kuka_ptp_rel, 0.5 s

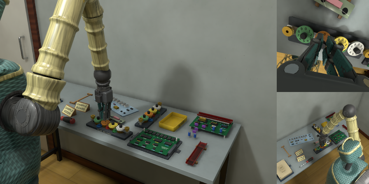R joints 154 4 7 134 -18 -21 29, 529 -184 80, 1 1 -100, -13 -99 -1, 11. Torso joints 547. Base. Camera -483 -908 715, 82 43 -38, 46 -89 0

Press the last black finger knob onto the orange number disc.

PTP_REL {A1 -1.50, A2 -0.49, A3 -0.32, A4 0.05, A5 -0.10, A6 1.68, A7 0.04}
GRIP(6.0)
